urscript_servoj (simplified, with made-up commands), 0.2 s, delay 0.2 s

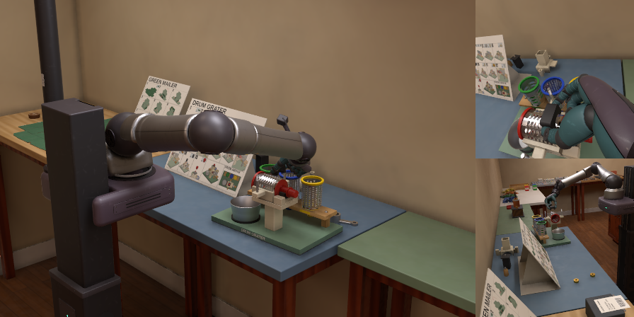R joints 91 77 73 98 -18 42 -18, 488 -158 1104, -4 75 -66, 100 3 -4, 22, tips 15 20 124, 15 69 125, 6 45 63, -10 43 56, -22 42 51. Torso joints 850. Base. Camera -870 -1382 1759, 66 68 -32, 72 -69 0
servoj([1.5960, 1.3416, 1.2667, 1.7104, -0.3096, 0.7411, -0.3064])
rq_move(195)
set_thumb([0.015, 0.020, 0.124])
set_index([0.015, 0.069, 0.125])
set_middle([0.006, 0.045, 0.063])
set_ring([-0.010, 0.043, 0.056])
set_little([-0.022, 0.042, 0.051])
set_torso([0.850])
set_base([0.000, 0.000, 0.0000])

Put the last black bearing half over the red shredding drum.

servoj([1.5975, 1.4727, 1.2628, 1.5609, -0.2800, 0.8901, -0.4050])
rq_move(235)
set_thumb([0.016, 0.038, 0.120])
set_index([0.017, 0.051, 0.120])
set_middle([0.006, 0.044, 0.063])
set_ring([-0.011, 0.042, 0.056])
